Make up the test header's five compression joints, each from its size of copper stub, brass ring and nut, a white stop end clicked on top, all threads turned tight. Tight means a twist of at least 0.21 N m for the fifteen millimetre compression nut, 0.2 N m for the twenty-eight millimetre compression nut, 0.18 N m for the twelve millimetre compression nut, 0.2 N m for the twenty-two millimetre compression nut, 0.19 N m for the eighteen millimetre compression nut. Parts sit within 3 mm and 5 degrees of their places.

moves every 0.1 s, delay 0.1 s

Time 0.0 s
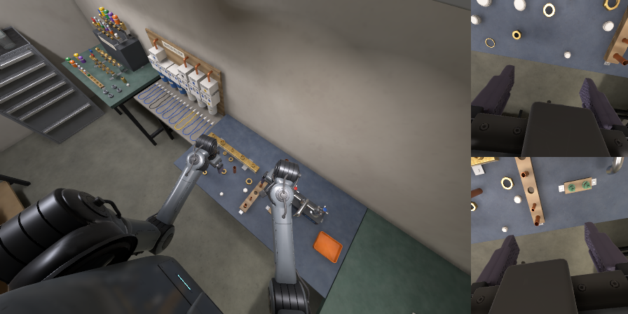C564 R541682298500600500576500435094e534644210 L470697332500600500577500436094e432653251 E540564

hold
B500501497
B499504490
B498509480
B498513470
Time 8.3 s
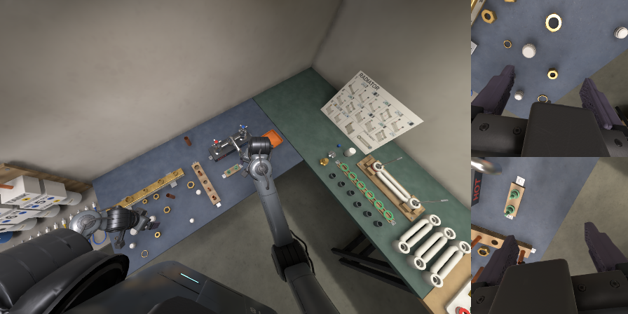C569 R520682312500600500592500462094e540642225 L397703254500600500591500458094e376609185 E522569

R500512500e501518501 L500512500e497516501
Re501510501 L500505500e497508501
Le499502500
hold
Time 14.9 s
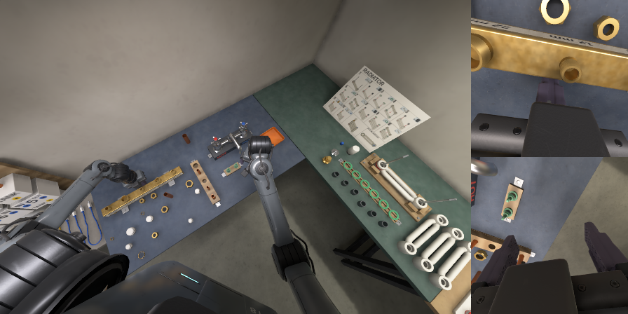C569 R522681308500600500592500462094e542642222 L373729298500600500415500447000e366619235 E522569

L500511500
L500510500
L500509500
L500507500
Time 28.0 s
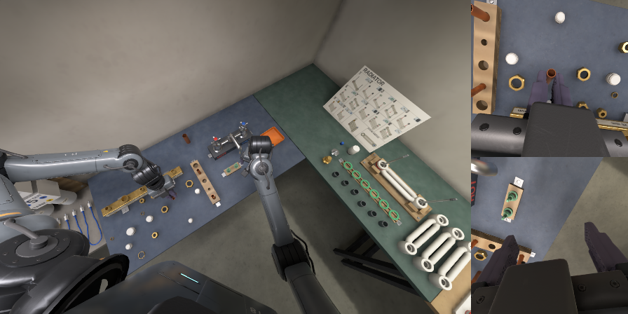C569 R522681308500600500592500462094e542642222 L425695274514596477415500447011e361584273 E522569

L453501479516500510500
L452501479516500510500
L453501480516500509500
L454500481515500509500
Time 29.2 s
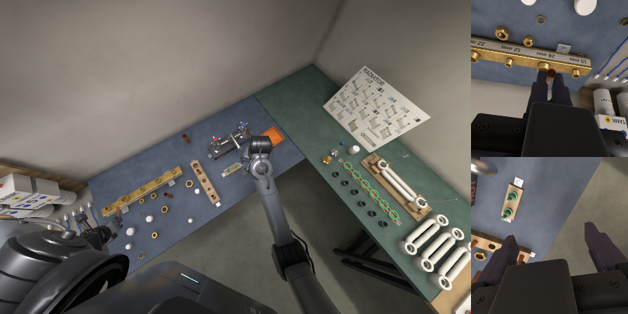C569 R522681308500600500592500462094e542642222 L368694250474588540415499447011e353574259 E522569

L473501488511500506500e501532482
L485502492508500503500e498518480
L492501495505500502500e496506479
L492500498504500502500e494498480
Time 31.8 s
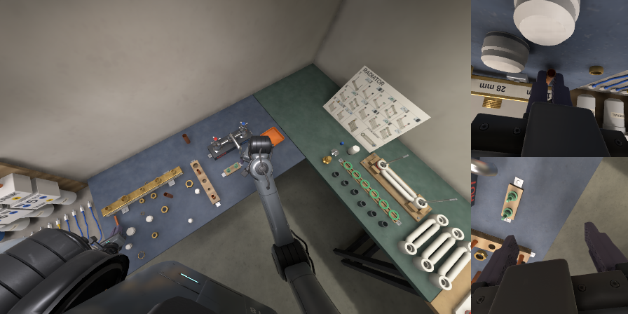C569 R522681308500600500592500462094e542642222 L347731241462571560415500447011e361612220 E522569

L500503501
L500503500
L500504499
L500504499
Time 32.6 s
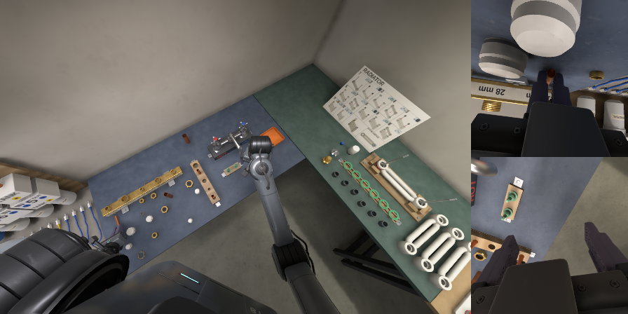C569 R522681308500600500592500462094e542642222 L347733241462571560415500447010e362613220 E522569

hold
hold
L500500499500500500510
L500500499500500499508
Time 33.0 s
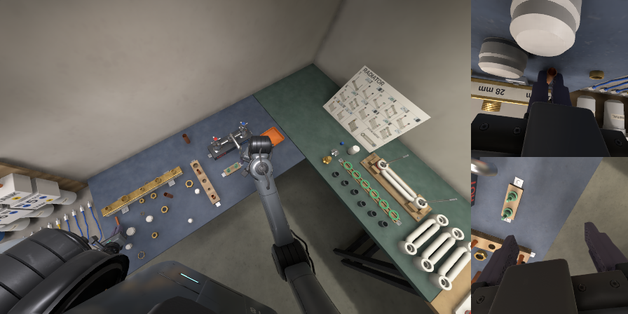C569 R522681308500600500592500462094e542642222 L347733241462571560415500447009e362613220 E522569

hold
hold
L501500501500500500481
hold
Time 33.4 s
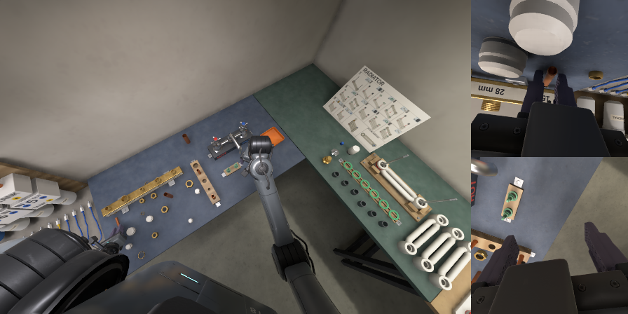C569 R522681308500600500592500462094e542642222 L347733241463571560415500447017e362613220 E522569

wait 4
L499500500
L498500502
L497500504
L497500505
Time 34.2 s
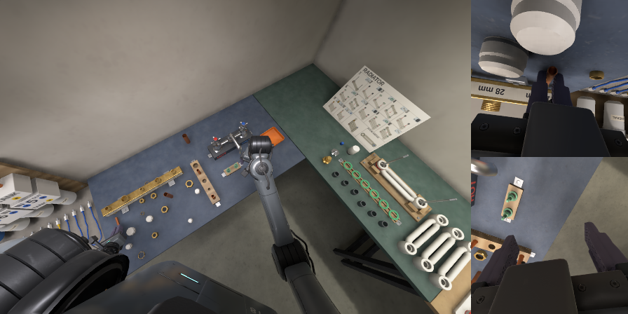C569 R522681308500600500592500462094e542642222 L347733241463571560415500447011e362613220 E522569

L497500505
L497500505
L497500505
L497500504
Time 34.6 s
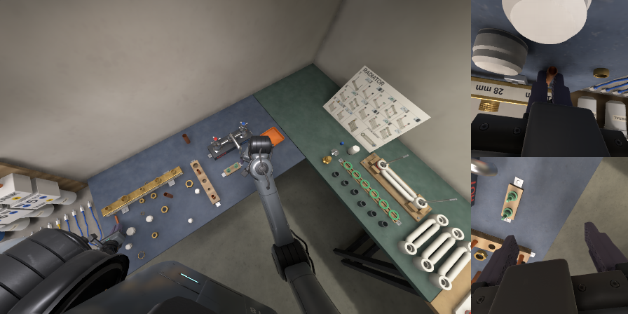C569 R522681308500600500592500462094e542642222 L346733243463571560415500447011e361612221 E522569

L497500504
L497500505
L497500505
L498500504
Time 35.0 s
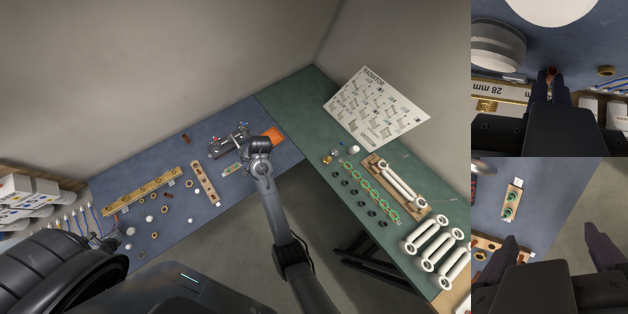C569 R522681308500600500592500462094e542642222 L344733245463571560415500447011e361612222 E522569

L497500504
L497500505
L497500505
L497500505
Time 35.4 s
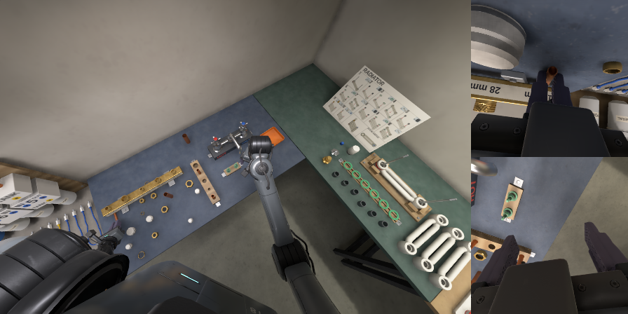C569 R522681308500600500592500462094e542642222 L343733247463571560415500447011e360611223 E522569

L497500505
L497500505
L497500504
L497500504
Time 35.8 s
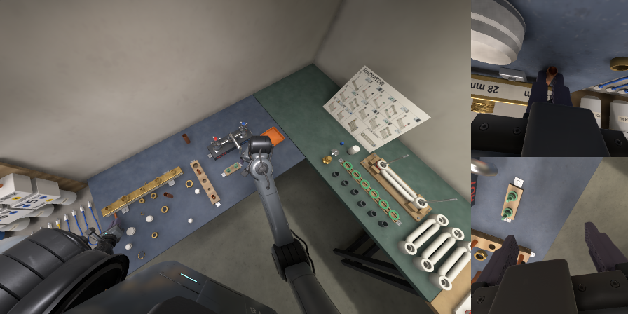C569 R522681308500600500592500462094e542642222 L342733249463571560415500447011e360611224 E522569

L497500505
L497500505
L497500505
L497500505
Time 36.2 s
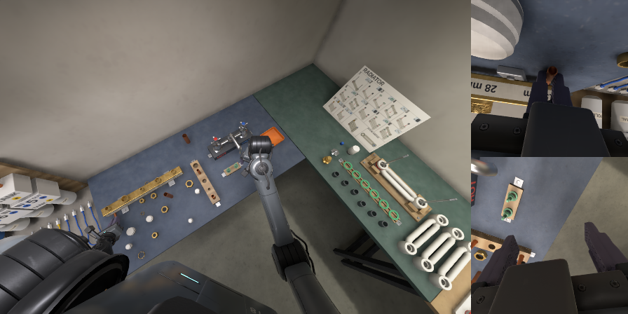C569 R522681308500600500592500462094e542642222 L341733251463571560415500447011e360611225 E522569

L497500505
L497500505
L498500504
L499500502
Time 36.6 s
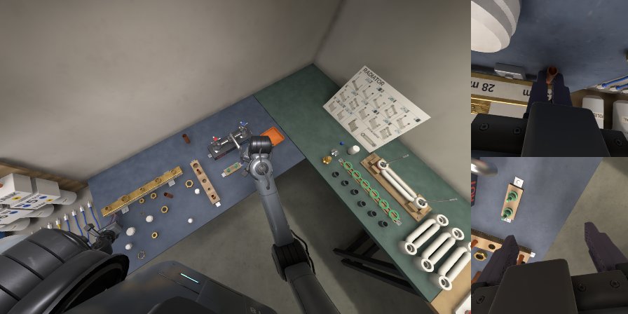C569 R522681308500600500592500462094e542642222 L339733253463571560415500447011e359610226 E522569

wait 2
L500500500
L499500501
L498500503
hold
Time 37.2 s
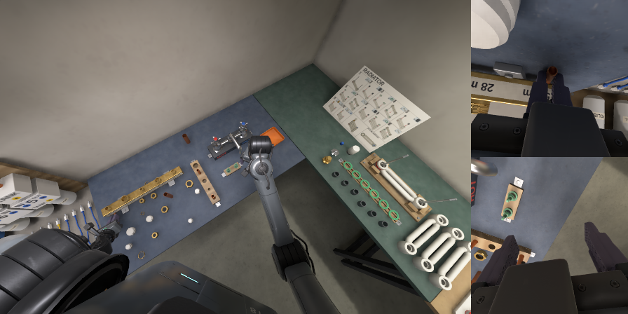C569 R522681308500600500592500462094e542642222 L339733254463571560415500447011e359610227 E522569

hold
hold
L504500493
L509500486
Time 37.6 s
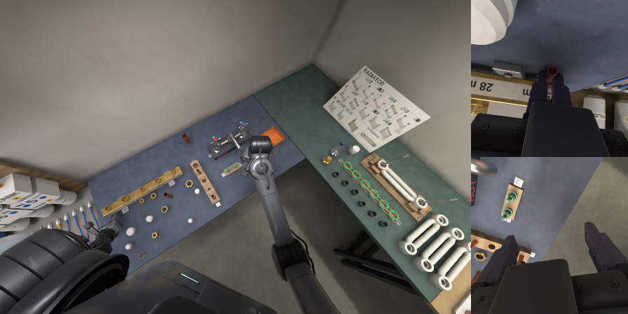C569 R522681308500600500592500462094e542642222 L339733255463571560415500447011e359610227 E522569

L515500477
L517500473
L514500477
L511498483
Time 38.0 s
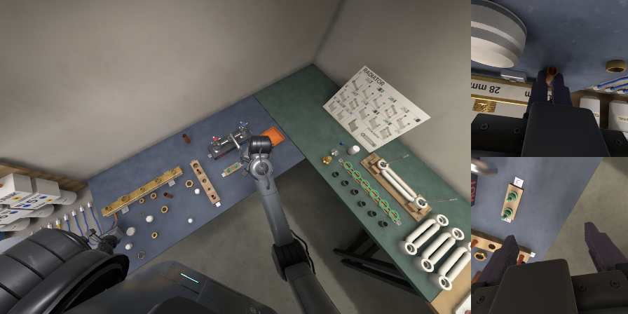C569 R522681308500600500592500462094e542642222 L344733246463571560415500447011e361612223 E522569

L506489491
L501478497
L498465501
L500456502
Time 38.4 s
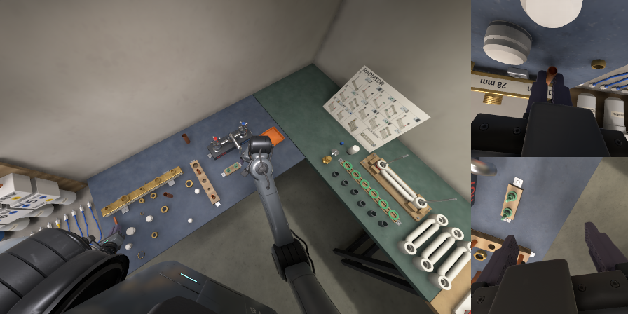C569 R522681308500600500592500462094e542642222 L347728241463571559415500447011e359609222 E522569

L504456502499500499500
L508464503497500498500
L515479506494500496500
L522493507490500494500
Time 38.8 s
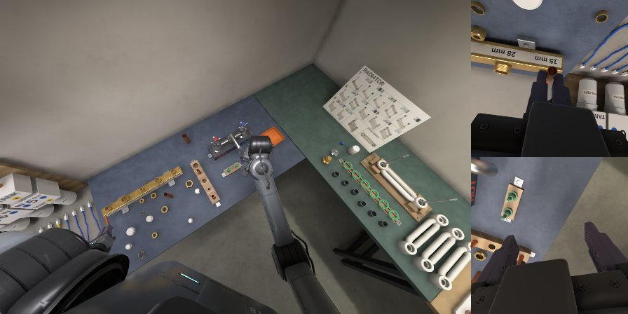C569 R522681308500600500592500462094e542642222 L349710242463573557416500446011e352595231 E522569

L529501509487500491500
L534503511485500489500
L539503512482500488500
L544503512480500487500
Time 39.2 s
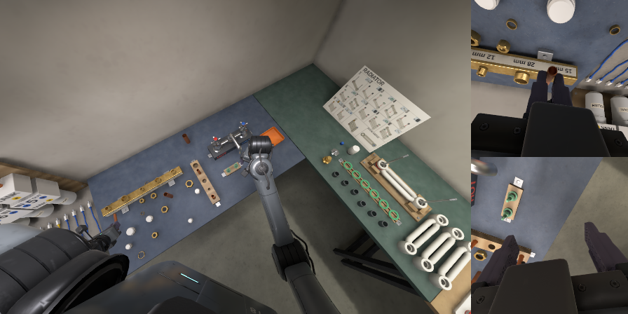C569 R522681308500600500592500462094e542642222 L361709246473586543416500446011e351585245 E522569

L548502513478501486500
L550502512477501485500
L550501512476500485500
L551500512475500485500
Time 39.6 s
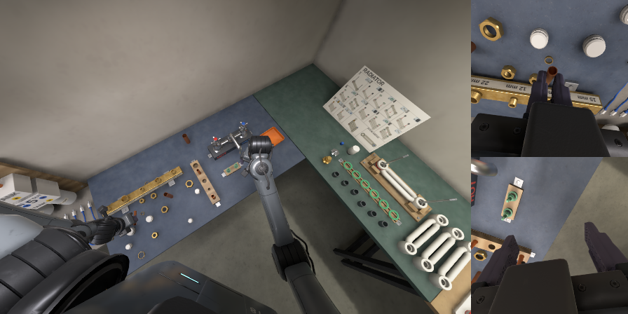C569 R522681308500600500592500462094e542642222 L381710251492599514415501447011e354574262 E522569

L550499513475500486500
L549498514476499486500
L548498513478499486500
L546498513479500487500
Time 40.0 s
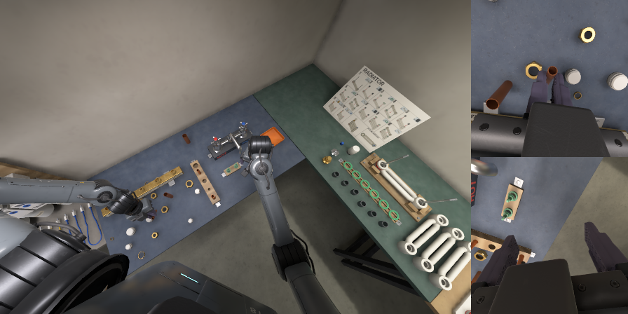C569 R522681308500600500592500462094e542642222 L403710256514597478415500447011e354578263 E522569

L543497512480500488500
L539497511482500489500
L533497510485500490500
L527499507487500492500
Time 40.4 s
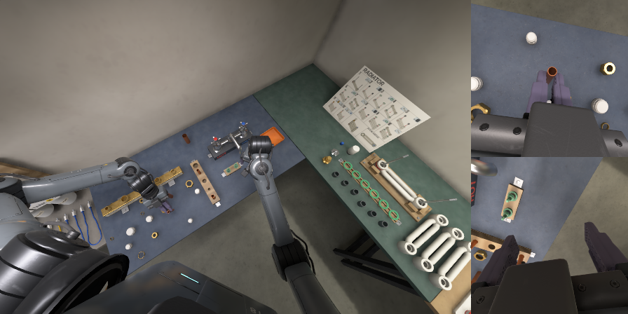C569 R522681308500600500592500462094e542642222 L422708261531582452415500447011e360600260 E522569

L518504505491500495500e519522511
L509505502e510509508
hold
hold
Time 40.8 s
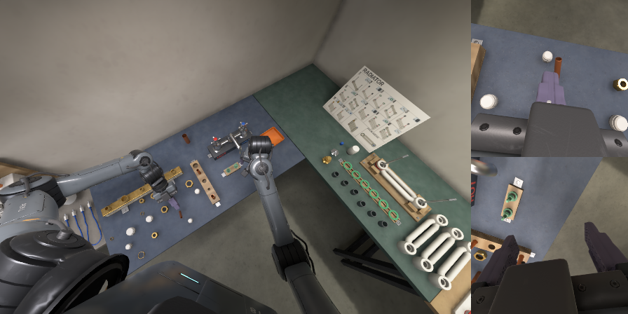C569 R522681308500600500592500462094e542642222 L430709264537572441415500447000e368611264 E522569

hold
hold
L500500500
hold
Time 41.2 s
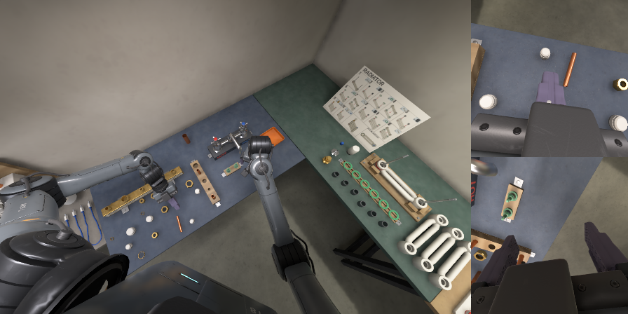C569 R522681308500600500592500462094e542642222 L430709264537572441415500447000e368610264 E522569

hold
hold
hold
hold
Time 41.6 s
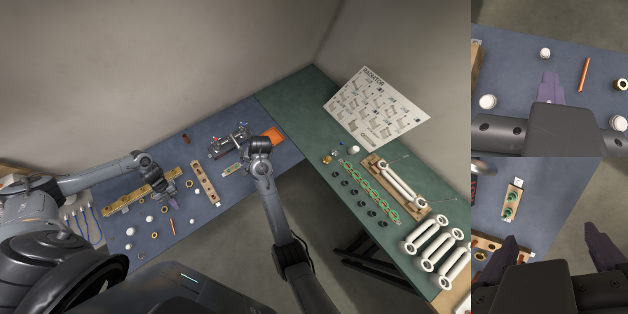C569 R522681308500600500592500462094e542642222 L430709264537572441415500447000e368610264 E522569

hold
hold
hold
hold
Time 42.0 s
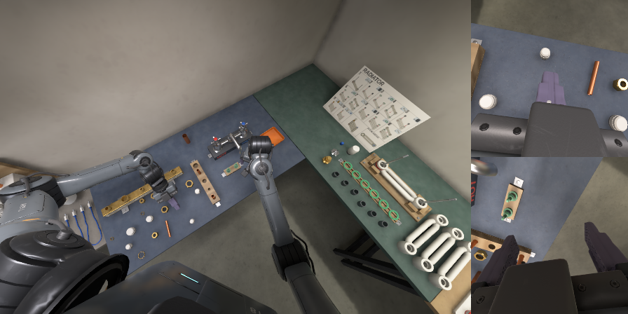C569 R522681308500600500592500462094e542642222 L430709264537572441415500447000e368610264 E522569

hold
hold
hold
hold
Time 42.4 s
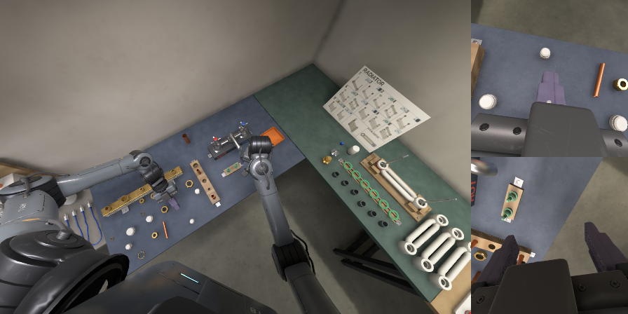C569 R522681308500600500592500462094e542642222 L430709264537572441415500447000e368610264 E522569

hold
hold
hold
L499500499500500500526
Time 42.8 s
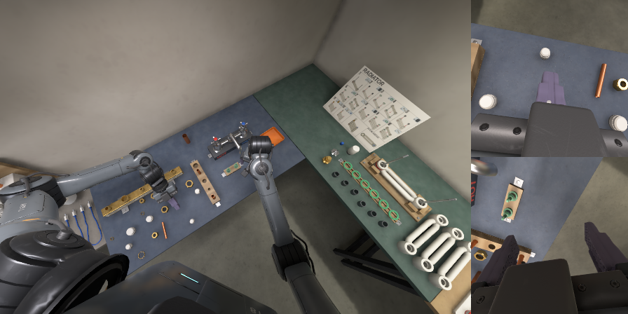C569 R522681308500600500592500462094e542642222 L430709264537572441415500447000e368610264 E522569

L493500493500501500500
L486500486499503500500
L476500476499505500500
L469500468499506499500
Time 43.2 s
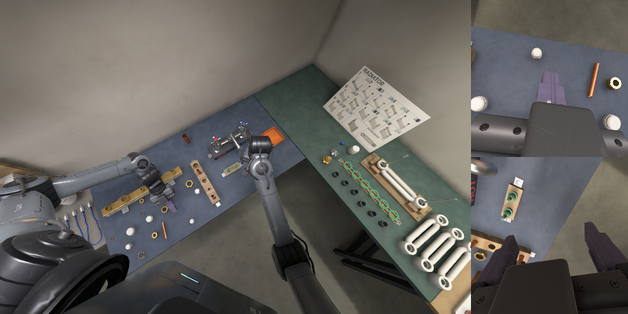C569 R522681308500600500592500462094e542642222 L426709259535572440414500449006e366609263 E522569

L464499464499506499500
L464501464499506500500
L470512470500505500500
L478525478500504500500
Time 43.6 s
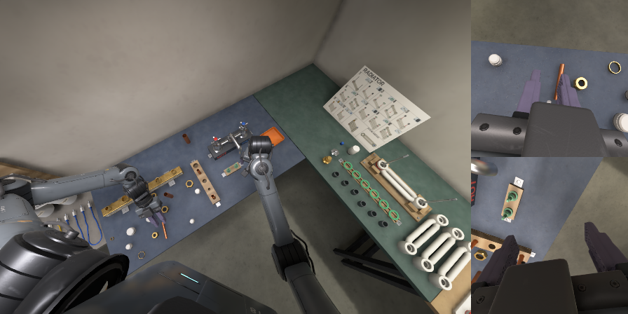C569 R522681308500600500592500462094e542642222 L411710244530571436410500457026e360600260 E522569

L488538487
L496546496500501500500
L500541500
L501530501
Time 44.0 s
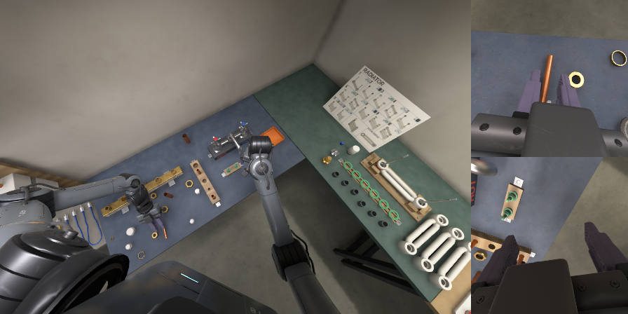C569 R522681308500600500592500462094e542642222 L406727239529570435408500460026e365611257 E522569

L499516501
L499505500
hold
L500500500500500500474
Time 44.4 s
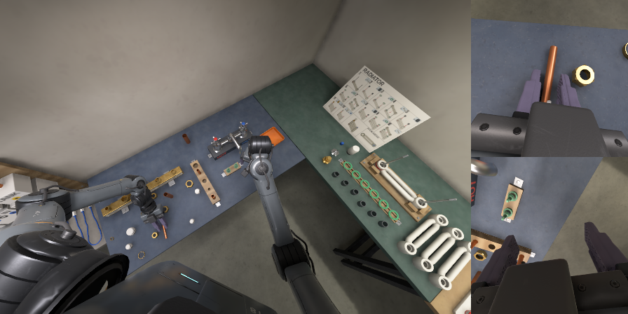C569 R522681308500600500592500462094e542642222 L406733240528571435408500460026e370618257 E522569

hold
hold
hold
hold
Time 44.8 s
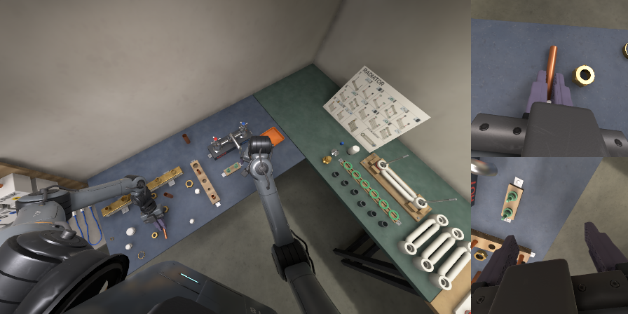C569 R522681308500600500592500462094e542642222 L406733240528571435408500460011e370618257 E522569

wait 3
L500495500
L500489500
L499483500500499501500
L500477500499498502500
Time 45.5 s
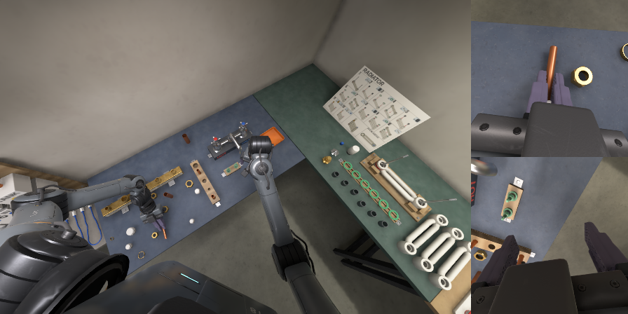C569 R522681308500600500592500462094e542642222 L406731240528571435408500460011e368616257 E522569

L502473502497494506500
L505473504495488510500
L509476506493483515500
L513480509491478520500
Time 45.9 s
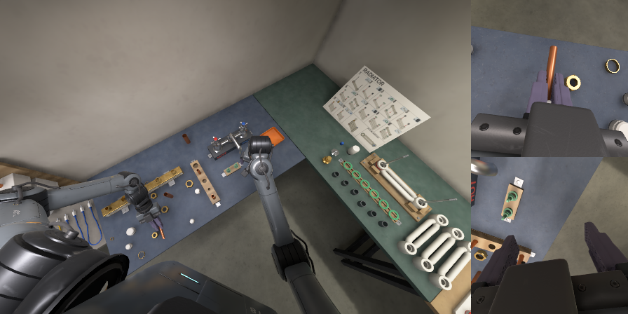C569 R522681308500600500592500462094e542642222 L407720241528571435413490451011e363607257 E522569

L516487512489473524500
L519494514487470527500
L522498515486467530500
L524500517486464533500e511511511
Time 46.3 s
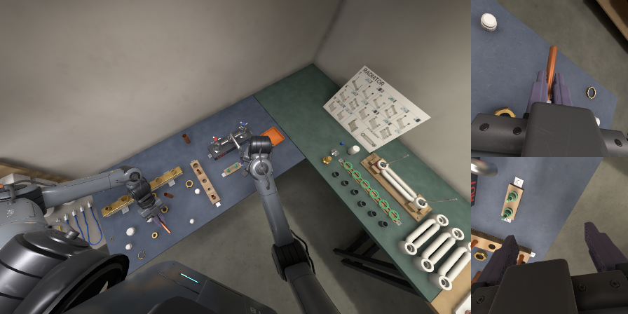C569 R522681308500600500592500462094e542642222 L414714245528571435448455428011e363607258 E522569

L524500518485462535500e513508517
L525500519484461535500e514507520
L525500518484461536500e515507519
L524500518484461536500e515507517
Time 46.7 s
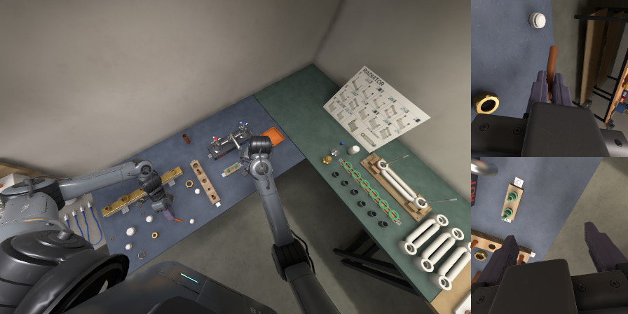C569 R522681308500600500592500462094e542643222 L425714253528571435521429432011e368612264 E522569

L523500517485461535500e515505517
L522500516485463534500e515504517
L520501514486465532500e514504516
L517501513487468529500e513505512
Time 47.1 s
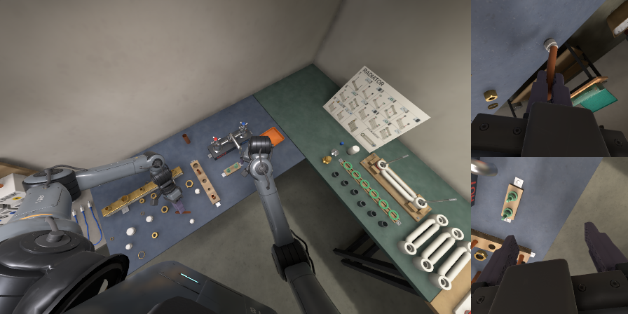C569 R522681308500600500592500462094e542642222 L435714261528571435583448479011e375614271 E522569

L513503510489472526500e512504511
L510506507490475522500e511504508
L506508504492480517500e508507502
L502509502495486513500
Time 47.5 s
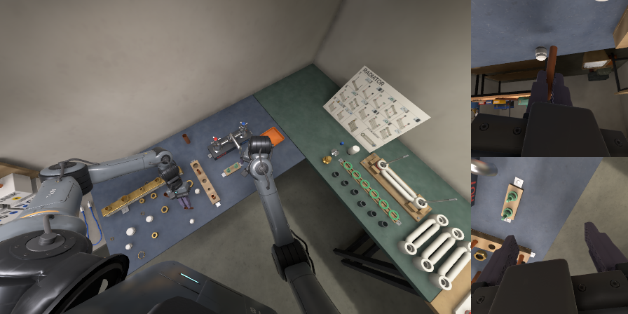C569 R522681308500600500592500462094e542642222 L441715265528571435596485525011e381616276 E522569

L500509500497492508500
L500508500499496503500
L500507500500499501500
L500505500
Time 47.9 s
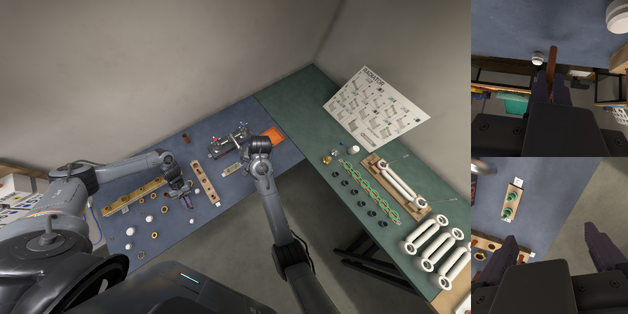C569 R522681308500600500592500462094e542642222 L442719266528571435592499539011e383619276 E522569

hold
L500500500500500500500
hold
hold
L500502500
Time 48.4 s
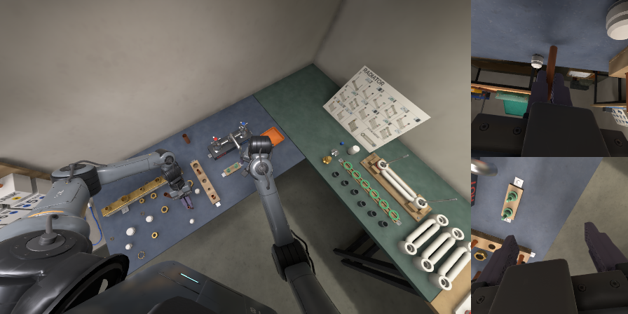C569 R522681308500600500592500462094e542642222 L442720266528571435592500539011e384619276 E522569

L500504500
L500504500
L500504501
L500503501
